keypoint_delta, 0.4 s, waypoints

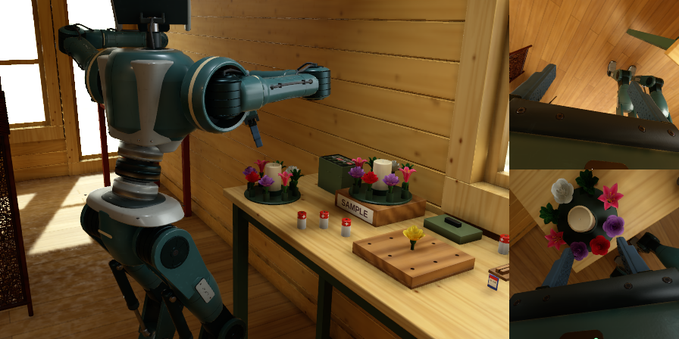R 14 393 1586, 30 95 3, 10 0 -99, 67. L -350 299 1867, 0 100 0, 75 0 -67, 110. Base. Camera 595, 0 30 95, 100 -1 0

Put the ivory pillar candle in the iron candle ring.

done
